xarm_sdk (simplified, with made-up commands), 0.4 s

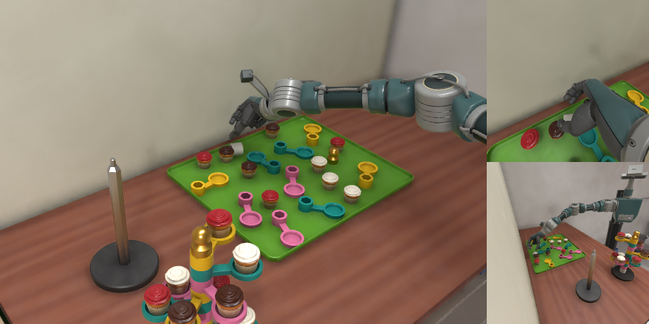R 600 -728 84, 59 -6 -81, -10 -100 1, 42, tips 15 18 124, 24 75 125, 6 75 125, -10 40 66, -22 39 59. Base. Camera 606 465 778, -2 -83 -56, -100 0 4
arm.set_servo_cartesian([600.0, -727.8, 84.1, 179.6, -36.1, -5.3])
arm.set_gripper_position(373)
arm.move_thumb(14.8, 18.0, 124.2)
arm.move_index(23.7, 75.1, 125.2)
arm.move_middle(6.0, 75.2, 124.8)
arm.move_ring(-9.9, 40.0, 65.7)
arm.move_little(-21.7, 39.1, 59.2)
base.move(0.0, 0.0, 0.0)

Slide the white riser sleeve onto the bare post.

arm.set_servo_cartesian([597.7, -729.3, 84.6, 179.6, -36.2, -5.4])
arm.set_gripper_position(374)
arm.move_thumb(14.4, 17.7, 124.0)
arm.move_index(23.7, 75.1, 125.0)
arm.move_middle(6.0, 75.4, 124.9)
arm.move_ring(-10.1, 40.6, 66.2)
arm.move_little(-21.6, 39.1, 59.2)
base.move(0.0, -0.1, -0.1)
